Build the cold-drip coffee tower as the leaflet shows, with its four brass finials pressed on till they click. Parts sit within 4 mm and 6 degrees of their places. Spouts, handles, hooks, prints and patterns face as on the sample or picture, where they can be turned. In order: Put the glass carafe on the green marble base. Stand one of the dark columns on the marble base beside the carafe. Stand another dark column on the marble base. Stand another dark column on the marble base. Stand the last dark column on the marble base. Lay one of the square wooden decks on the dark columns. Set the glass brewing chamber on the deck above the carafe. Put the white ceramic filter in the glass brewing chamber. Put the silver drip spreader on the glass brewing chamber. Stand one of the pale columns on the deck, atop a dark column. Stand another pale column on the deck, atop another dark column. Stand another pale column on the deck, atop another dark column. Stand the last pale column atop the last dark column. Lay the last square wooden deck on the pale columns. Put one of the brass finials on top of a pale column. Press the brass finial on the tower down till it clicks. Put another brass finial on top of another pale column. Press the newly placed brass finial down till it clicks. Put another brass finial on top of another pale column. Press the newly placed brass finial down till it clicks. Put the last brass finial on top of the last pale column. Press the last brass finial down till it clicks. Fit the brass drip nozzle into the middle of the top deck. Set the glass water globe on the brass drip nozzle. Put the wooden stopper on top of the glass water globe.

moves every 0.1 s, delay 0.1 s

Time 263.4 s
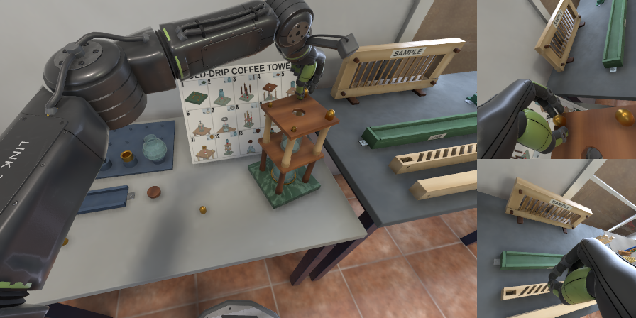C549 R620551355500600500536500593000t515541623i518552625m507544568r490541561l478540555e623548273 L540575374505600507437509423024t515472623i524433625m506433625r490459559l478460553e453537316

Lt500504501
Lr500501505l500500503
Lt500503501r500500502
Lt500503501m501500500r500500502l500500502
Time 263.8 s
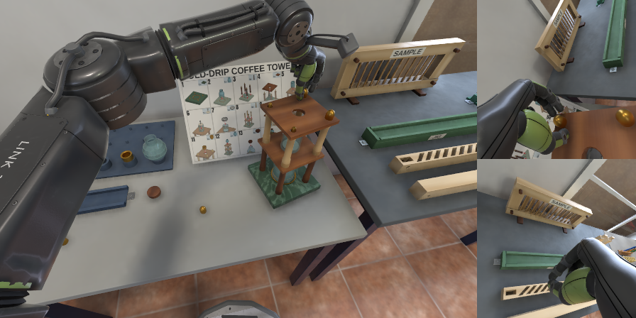C549 R620551355500600500536500593000t515541623i518552625m507544568r490541561l478540555e623548273 L540574374505600507437509423028t515474624i524432625m506432626r490460565l478461558e454537316

Lt500503501
L499499499
L499494499t500504500
L499488498500500500500t500503500
L499484499499500500500t500500499
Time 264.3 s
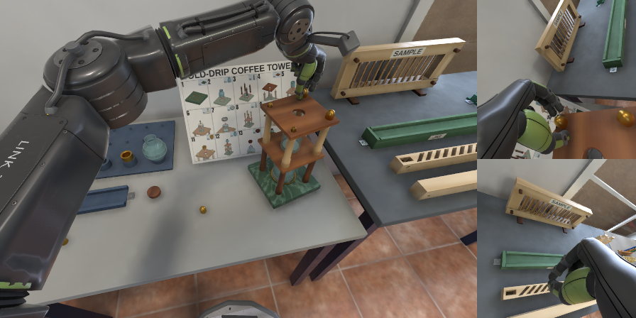C549 R620551355500600500536500593000t515541623i518552625m507544568r490541561l478540555e623548273 L540572374505600507437509423031t515477625i524432625m507432626r490460566l478460559e454536316

L499485499t500498500
L499491499499500501500t500498500
hold
hold
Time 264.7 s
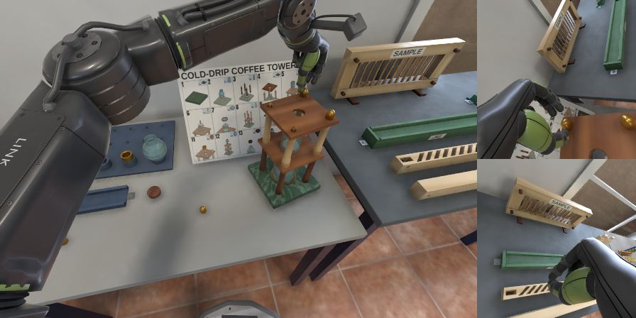C549 R620551355500600500536500593000t515541623i518552625m507544568r490541561l478540555e623548273 L540569374504600506437507423029t515476625i524432625m507432626r490460566l478460559e456534315

hold
Lt500494500i500503501m500506500
L500499500
Lt500494500i500505500m500506500
Lt500495500i500506500m500506500
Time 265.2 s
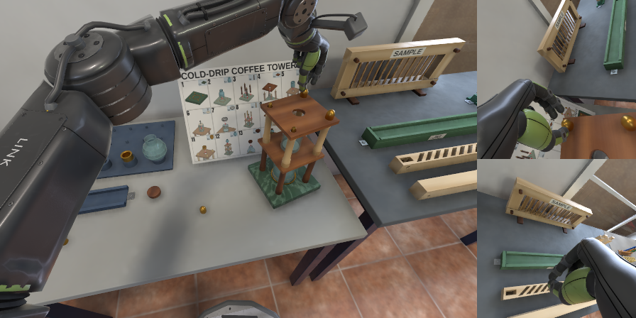C549 R620551355500600500536500593000t515541623i518552625m507544568r490541561l478540555e623548273 L541569374504600506437507422019t515470625i524435626m507438626r490460566l478460559e456534315

L499500499t500495500i500506500m500506500
Lt500495500i500506500m500506500
L498501499t500495500i500506500m500506500
L499502498t500495500i500506500m500506500
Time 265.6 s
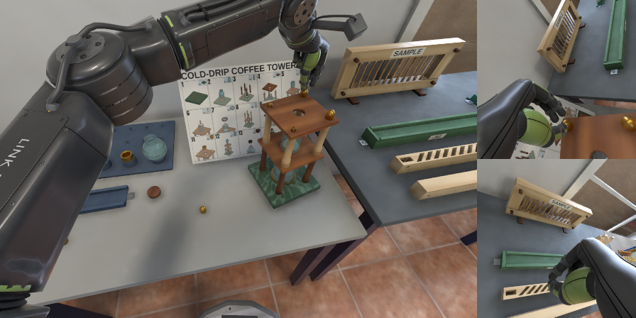C549 R620551355500600500536500593000t515541623i518552625m507544568r490541561l478540555e623548273 L541569374504600506437507423007t515464625i524442626m507444626r490460566l478460559e456534315

L499508499t500495500i500507500
L499513499t500495499
L498519499t500492497i499504498m499504498r500500499e499506501
L498524499r500500498l501500499e499507501
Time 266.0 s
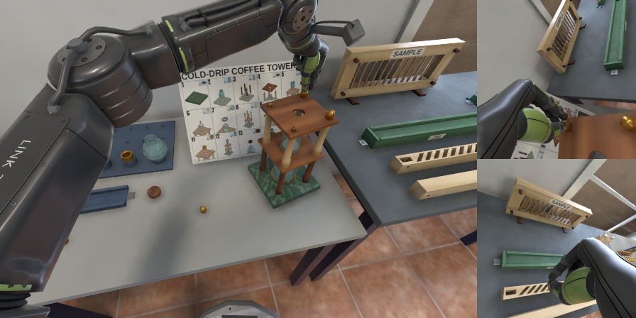C549 R620551355500600500536500593000t515541623i518552625m507544568r490541561l478540555e623549274 L541571375506600507437509423000t515461625i523450626m507448625r490460566l478460559e456535316

L498525499l501500498e500511502
L498523499r500500498
L498516500l500500499
L498508500
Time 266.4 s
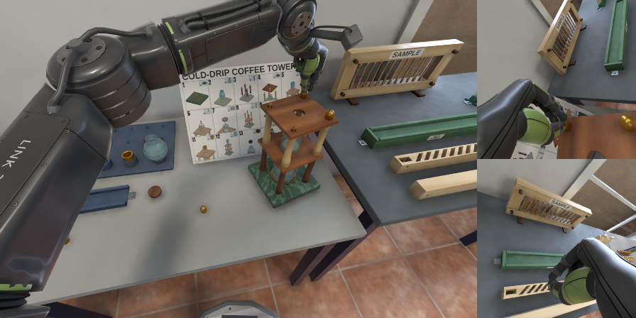C549 R620551356500600500536500593000t515541623i518552625m507544568r490541561l478540555e623549275 L541571375505600508437509423000t515460624i523450625m506448624r490460563l479460557e456535317

L498500500
L498493499
L498493498t501494498
L498494497t501495498
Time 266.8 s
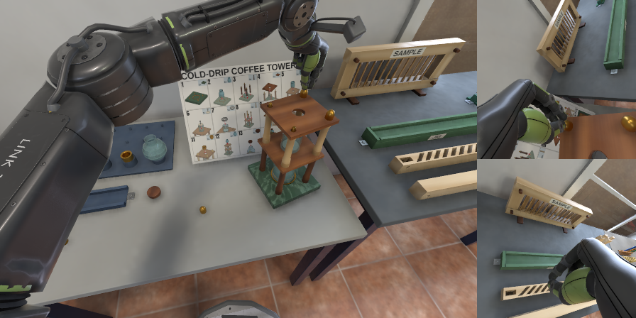C549 R620551355500600499536501593000t515541623i518552625m507544568r490541561l478540555e623548273 L541569374504600506437507422000t515458624i523449625m506450625r490460563l479460557e456534315

Lt501493498i499503499m500503499r500500499l500500499
Lt501492497m500504498
hold
L499498500t501498499i500499500m500499499r500500501
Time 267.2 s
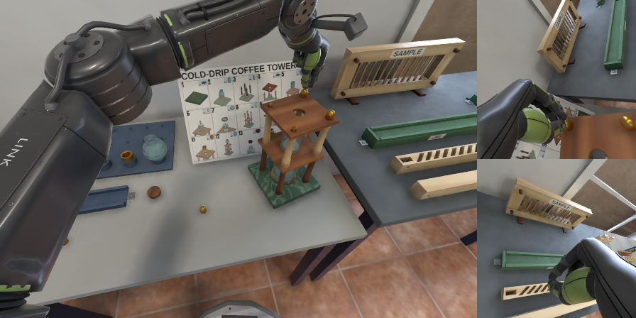C549 R620551355500600500536500593000t515541623i518552625m507544568r490541561l478540555e623548273 L541569374504600506437507423000t515457623i523449625m506450625r490460562l479460557e456534315

Lt500509501i501489501m500489501r500500502l500500502
L498497498499500501500t500516501i501490499m500485500
L498498498497500502500t499515501i500486500m500485501r500500502
Lr500500502l500500501
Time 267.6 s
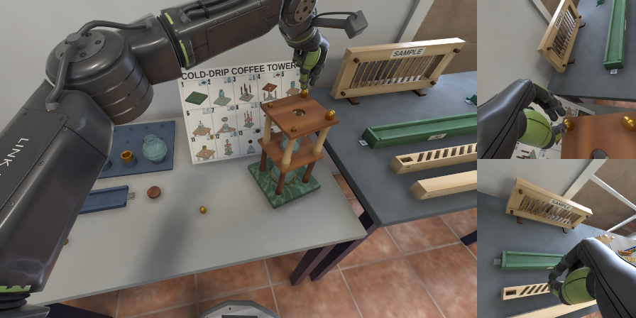C549 R620551355500600500536500593000t515541623i518552625m507544568r490541561l478540555e623548273 L540568374503600504437504422019t515471624i524438625m506436625r490460565l478460558e458534315

hold
hold
L498500498l501501501
L498505499
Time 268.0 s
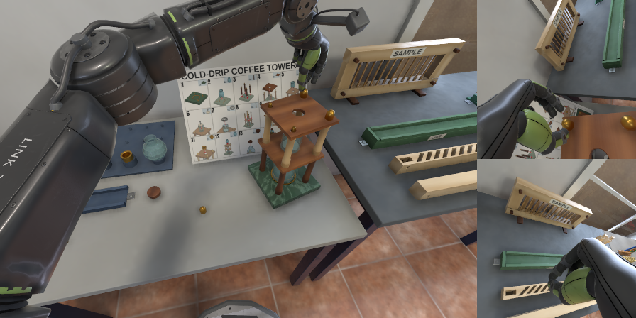C549 R620551355500600500536500593000t515541623i518552625m507544568r490541561l478540555e623549273 L540569374502600503437504422027t515474624i523432625m506432626r490460566l479461559e458534315

L498511499
L499514499
L499512499
hold
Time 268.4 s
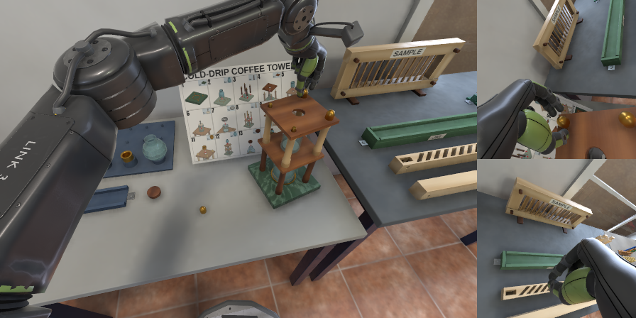C549 R620551355500600500536500593000t515541623i518552625m507544568r490541561l478540555e623549273 L540574374502600503437504422027t515474624i523432625m506432626r490460566l479461560e457537316

L499501498
L499499498
hold
Lt500494500i500506500m500505500
Lt500490500i500511500
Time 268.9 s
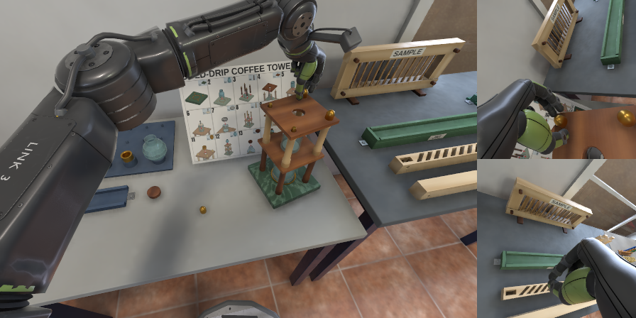C549 R620551355500600500536500593000t515541623i518552625m507544568r490541561l478540555e623549273 L540575374502600503437504422027t515474624i523432625m506432626r490460566l479461560e457537316

L500499498t500495500i500505500m500506500
Lt500496500i500505500m500506500
Lt501500500i500502500m500501500
Lt501492497i499505498m500503498r500500499l500499499
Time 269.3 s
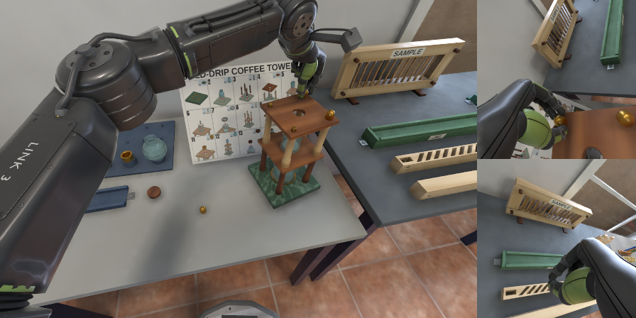C549 R620551355500600500536500593000t515541623i518552625m507544568r490541561l478540555e623549273 L540575374502600503437504422014t514468625i524440626m506439626r490460566l479461560e457537316

Lt502484494i499507497m500506496r500500497l500500497
Lt502480493i498510497m499508496
Lt502484495i499508497m499506497r500500497l501500497
Lr500500497
Lm500507497l501499498
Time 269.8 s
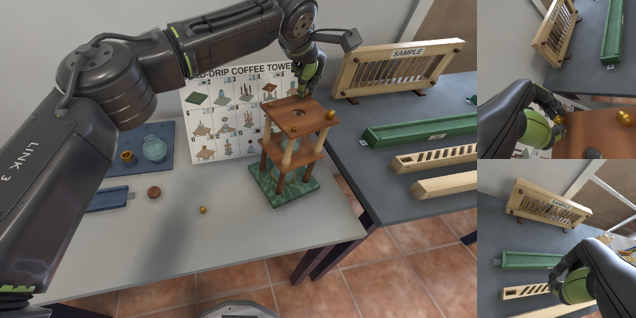C549 R620551355500600500536500593000t515541623i518552625m507544568r490541561l478540555e623549273 L541575374502600503437504422011t515465624i524441625m506439625r491460562l479461556e457537316

Lr500500497l500500498
hold
L499496499r499500497l500500498
L499495499
hold
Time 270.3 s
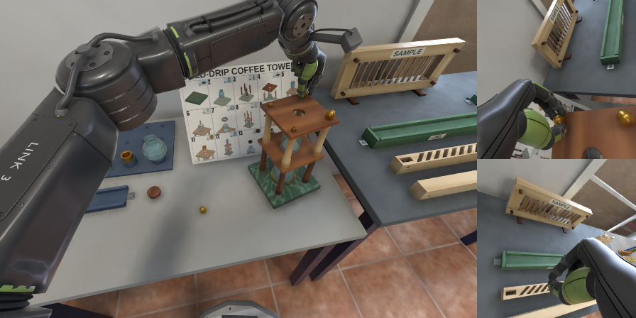C549 R620551355500600500536500593000t515541623i518552625m507544568r490541561l478540555e623548273 L541574374502600503437504422011t515465624i524441625m506439625r490460559l479460553e457537315

Lr500499499l500499499
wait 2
L498499499r500499499l500499499
L498501499
hold
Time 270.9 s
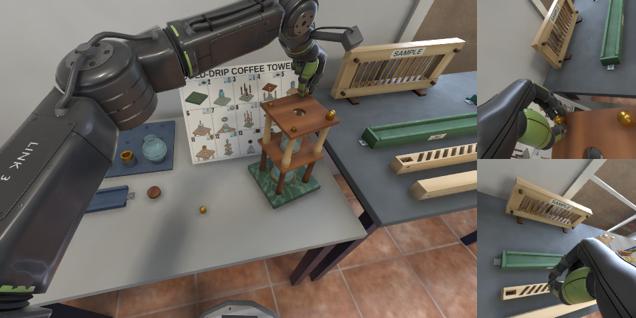C549 R620551355500600500536500593000t515541623i518552625m507544568r490541561l478540555e623548273 L540574374502600503437504422011t515465624i524441625m506439625r490459557l478459552e457537316

L499501498r500499499
hold
hold
Lt502486495r499499500
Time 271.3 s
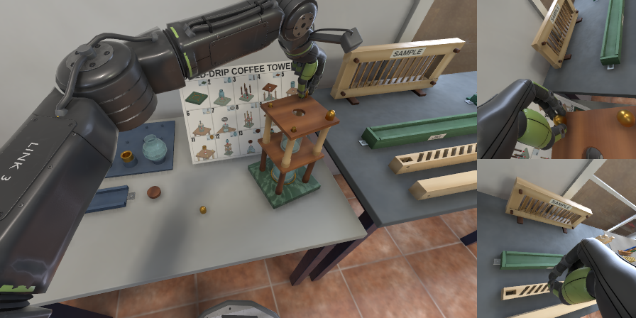C549 R620551355500600500536500593000t515541623i518552625m507544568r490541561l478540555e623549273 L541575374502600503437504422011t515466624i524441625m506439625r490457556l478459551e457537316

L499498499t501493498i499504499m500503499
Lt500501500i500499500m500499500r500501500
Lt500502500i500498500m500498500r501501500
L498497499t500504500i500496500m500496500
L498497498t500507500i500493500m500493500r500501502l500501501
L498496498m500495500r500501504l500501503
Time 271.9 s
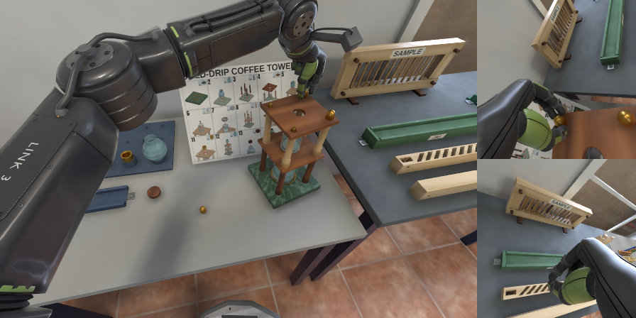C549 R620551355500600500536500593000t515541623i518552625m507544568r490541561l478540555e623549273 L540574374502600503437504422020t514470624i524436625m506434625r491459557l478459551e457537316

L499490498m500498500l501503504
L498482499i499498500r500500506l501501505e505489497
L497473497e505485496
L492468494r499500504l500500503e498484496
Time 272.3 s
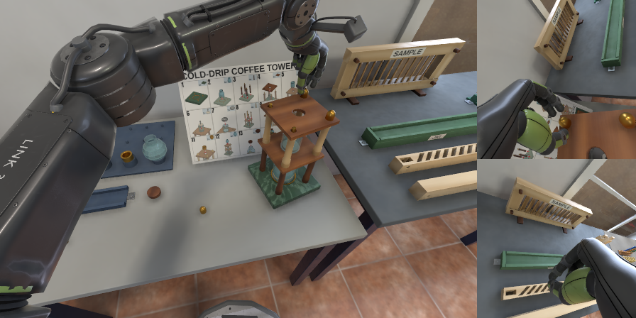C549 R620551355500600500536500593000t515541623i518552625m507544568r490541561l478540555e623549273 L540568374502600503437504422027t514474624i524432625m506432625r491459563l479461557e458533315

L479474485500501500500e476486499
L464484476r500500502l500500502
L455501472500501500500
L454515471499502500500
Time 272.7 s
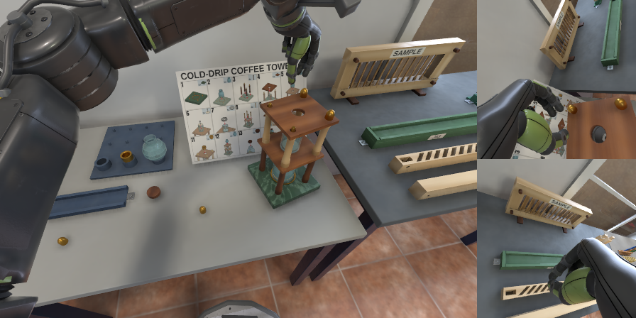C549 R620551355500600500536500593000t515541623i518552625m507544568r490541561l478540555e623548273 L527561366502600504436504423028t514474624i523432625m506432625r490459566l478461559e440528315

L456523471499502500500
L457524470499502500500e447511492
L457525470499502500500e450511489
L456524470499502500500e452513486
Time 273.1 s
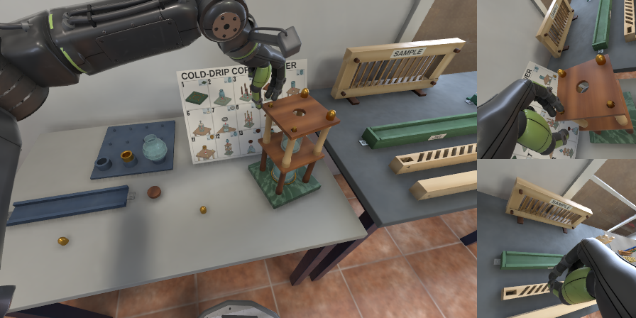C549 R620551355500600500536500593000t515541623i518552625m507544568r490541561l478540555e623549273 L509571354503600503434504425028t514474624i523432625m506432625r490459566l478461560e418533312

L456524471499502500500e454515483
L456525471499502501500e456515480
L458526472500502501500e457516477
L460528473500502500500e461519475
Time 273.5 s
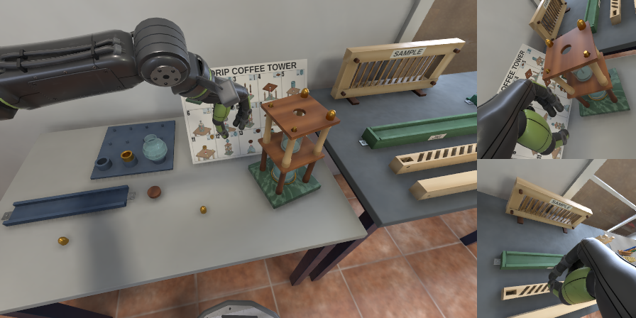C549 R621551355500600500536500593000t515541623i518552625m507544568r490541561l478540555e623549273 L491582342503600504432504427028t514474624i523432625m506432625r490459566l478461560e398540303

L463534475499502500500e465519474
L467539478499502500500
L473544482500502500500
L479549486500502500500
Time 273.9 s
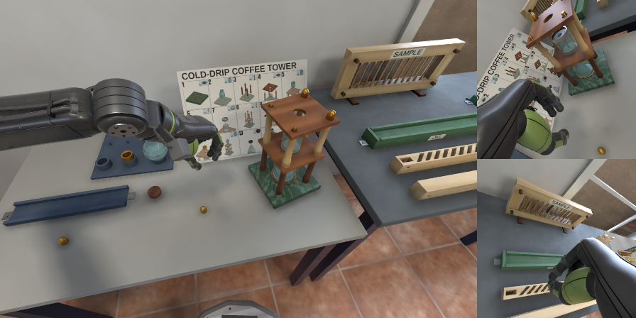C549 R621551355500600500536500593000t515541623i518552625m507544568r490541561l478540555e624549273 L478598333503600503430504429028t514474624i523432625m506432625r490459566l478461560e385549292

L485552490499502500500
L491553494499502500500
L496552498
L498549499501501500500e504521501
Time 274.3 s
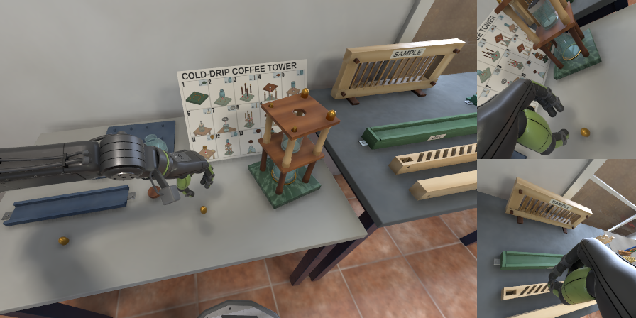C549 R621551355500600500536500593000t515541623i518552625m507544568r490541561l478540555e624549273 L473621330503600502428504431028t514474624i523432625m506432625r490459566l478461560e382560288

L499539499
L499526499
L499512499500500500500
hold
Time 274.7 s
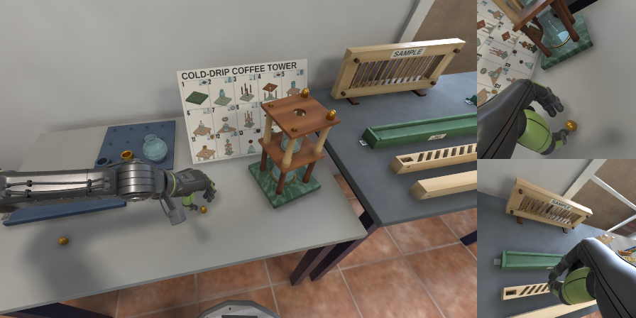C549 R621551355500600500536500593000t515541623i518552625m507544568r490541561l478540555e624549273 L473634330503600503428504431028t514474624i523432625m506432625r490459566l478461560e383566289

L500499499
hold
L499501499
L499508498
L500515498
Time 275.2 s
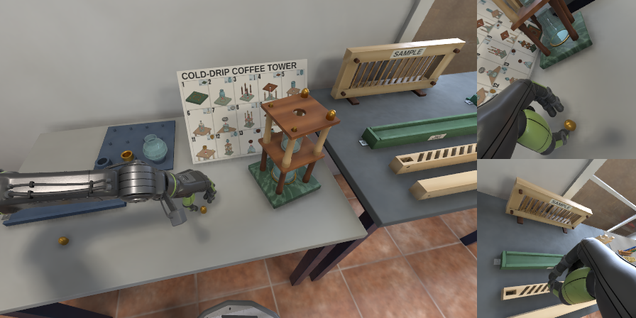C549 R621551355500600500536500593000t515541623i518552625m507544568r490541561l478540555e623549274 L473635330503600502428504431028t514474624i523432625m506432625r490459566l478461560e383567289

L500517498
L499515499
L499509499
hold
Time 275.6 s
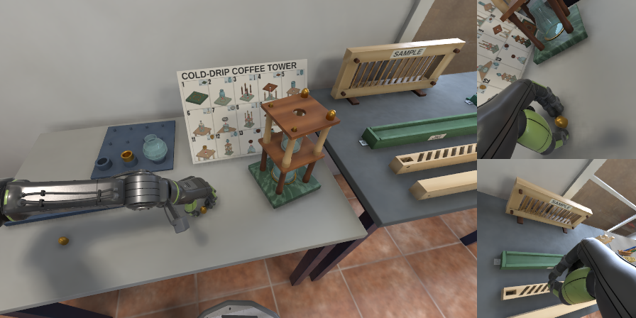C549 R621551355500600500536500593000t515541623i518552625m507544568r490541561l478540555e624549273 L473641329503600502428504431028t514474624i523432625m506432625r490459566l478461560e384570288

hold
Lt501495500i500505500m500505500
Lt501498500i500502500m501500500
Lt501493499i500503499m500503499r500500499l501500499
Lt501486497i499506499m500506498r500500497l501500497
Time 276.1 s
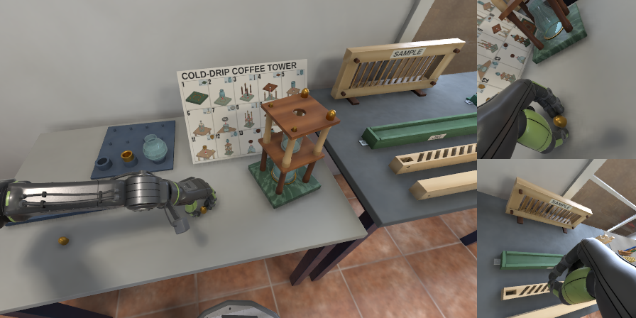C549 R621551355500600500536500593000t515541623i518552625m507544568r490541561l478540555e624549274 L473642329503600502428504431023t515472624i523435625m506434625r490459566l478461559e384570288

Lt502482495i499508498m499509497
Lm500507498r500500497l501500497
L499497500t501487496i499508498m500508498r500500497
L499489499l500500498
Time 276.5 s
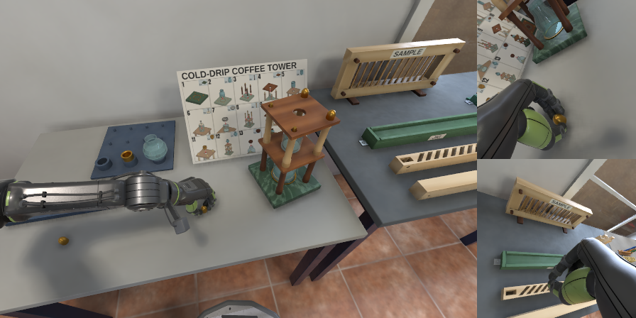C549 R621551355500600500536500593000t515541623i518552625m507544568r490541561l478540555e624549273 L473642329503600502428504431012t516464623i523438624m506438624r490460562l479461556e384570288

L500479499t501486495i499508498m500508497r500500497l500500498
L502465500500501500500t501485495i499509498m500509497l500500498
L504453500r500500497l500499498
L508447501500502500500e501470508
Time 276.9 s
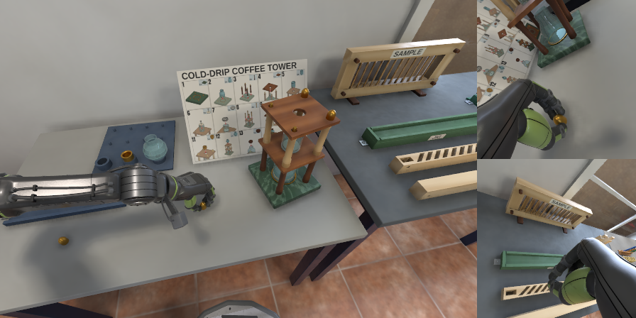C549 R621551355500600500536500593000t515541623i518552625m507544568r490541561l478540555e624549273 L474631330503600502427504432011t516465623i523439625m506439625r491460559l479461553e383564289

L513446502500503500500
L519447504t501484494i499507497r499499499l500499499
L524450505500502500500
L530453506500503500500
